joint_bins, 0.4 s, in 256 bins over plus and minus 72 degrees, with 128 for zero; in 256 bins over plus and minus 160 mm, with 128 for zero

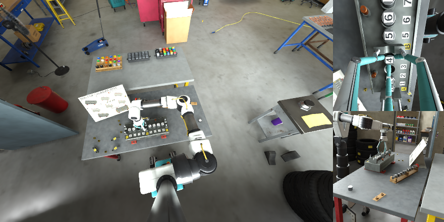R joints 84 8 -97 87 -96 82 115, 437 129 128, 0 0 -100, -82 57 0, 29, tips 0 -20 199, 21 13 200, -16 10 200. Torso joints 431. Base. Camera 45 -18 1136, 45 -10 -89, -23 -97 0

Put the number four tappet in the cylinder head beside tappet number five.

133 129 132 131 133 133 129 53 128 124 128 132 130 128 124 130 128 128 128 128 128
